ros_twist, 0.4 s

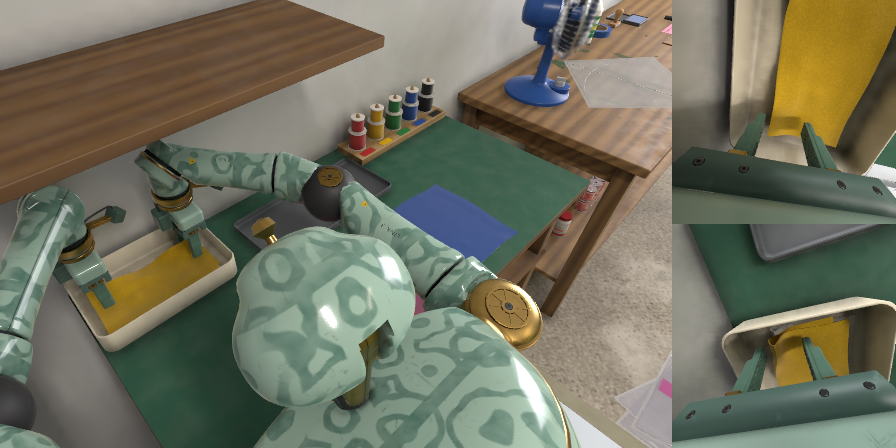R 719 -55 835, 7 0 -100, -100 -1 -7, 50. L 718 126 839, 8 0 -100, -100 0 -8, 50. Base. Camera 59 143 1480, 53 -49 -69, -68 -73 0

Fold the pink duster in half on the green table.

right_twist: {linear: {x: -0.009, y: 0.000, z: 0.050}, angular: {x: -0.02, y: -0.03, z: 0.00}}
right_gripper: {position: 0.040}
left_twist: {linear: {x: -0.009, y: 0.000, z: 0.050}, angular: {x: 0.00, y: -0.03, z: 0.00}}
left_gripper: {position: 0.040}
cmd_vel: {linear: {x: 0.000, y: 0.000}, angular: {z: 0.000}}
